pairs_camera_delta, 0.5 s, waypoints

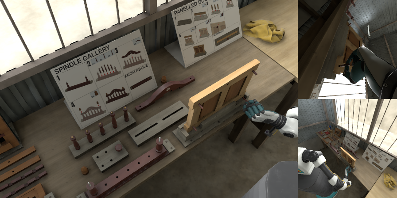R 433 7 1173, -49 -82 29, -81 31 -51, 0, tips 18 35 106, 19 54 108, 7 44 67, -10 42 59, -22 41 53. Base. Camera 1051, 0 -58 -82

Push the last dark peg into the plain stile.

position x=-3 y=-8 z=+5 rotation rx=+2.0 ry=-1.0 rz=-4.2 thumb thumb_x=+0 thumb_y=+2 thumb_z=-1 index index_x=+1 index_y=-3 index_z=-2 middle middle_x=+0 middle_y=+0 middle_z=+0 ring ring_x=+0 ring_y=-1 ring_z=+1 little little_x=+0 little_y=+0 little_z=+0 | base forward=+0 left=+0 turn_left=+0.0
